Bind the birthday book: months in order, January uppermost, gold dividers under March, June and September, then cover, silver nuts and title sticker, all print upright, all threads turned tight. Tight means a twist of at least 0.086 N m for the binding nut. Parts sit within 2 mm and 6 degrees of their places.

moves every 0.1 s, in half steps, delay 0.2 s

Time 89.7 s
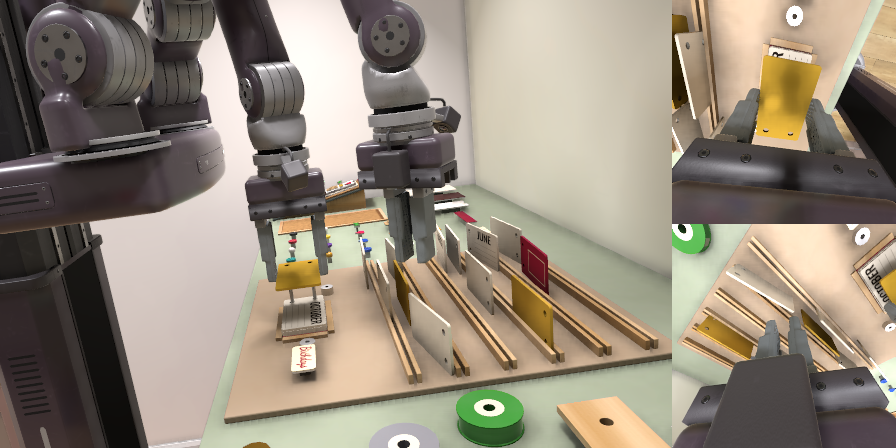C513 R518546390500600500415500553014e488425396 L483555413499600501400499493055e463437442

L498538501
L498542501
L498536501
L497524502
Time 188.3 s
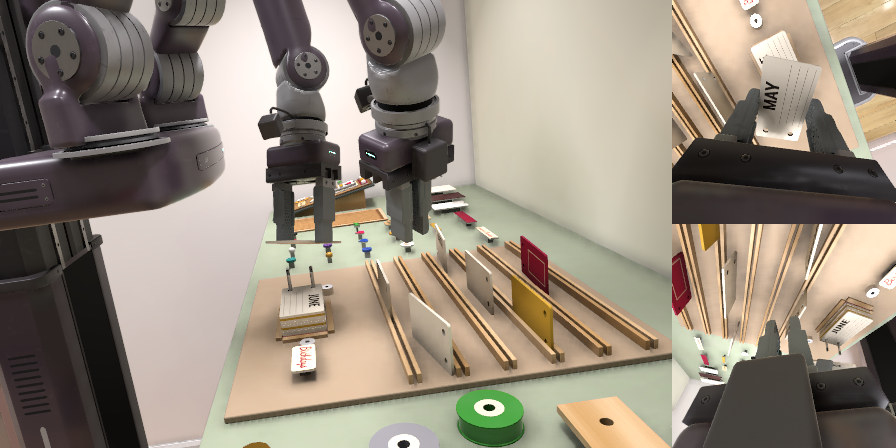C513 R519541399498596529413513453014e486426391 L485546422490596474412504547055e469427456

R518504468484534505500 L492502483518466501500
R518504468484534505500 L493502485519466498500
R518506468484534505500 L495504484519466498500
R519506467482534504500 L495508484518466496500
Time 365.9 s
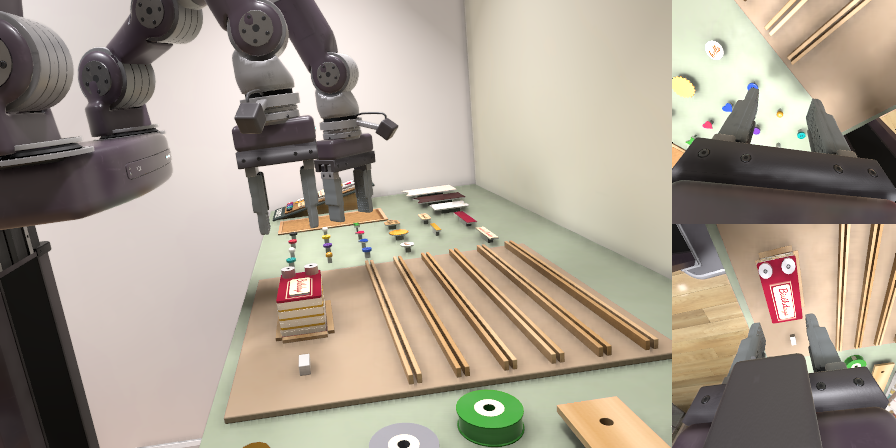C513 R482537409500600501600500505050e445420407 L502549469500600500428500431057e466433479

done
